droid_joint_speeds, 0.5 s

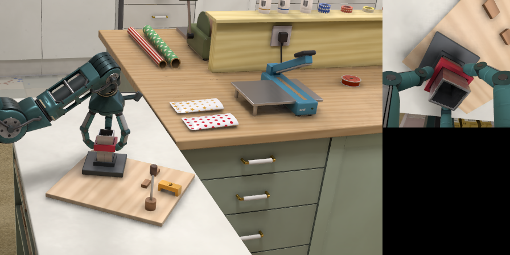R joints -22 30 92 34 -99 129, 497 228 91, 1 -2 -100, -9 -100 2, 55, tips 0 -30 150, 34 19 151, -33 19 151. Torso joints 718. Base. Camera 524 -1317 877, 12 90 -43, 99 -9 9

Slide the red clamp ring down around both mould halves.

[0.00, 0.01, 0.07, 0.01, -0.06, 0.04, 0.59, 0.000, -0.039, 0.012, 0.063, 0.038, 0.026, -0.064, 0.036, 0.026, 0.001, 0.000, 0.000, 0.000]
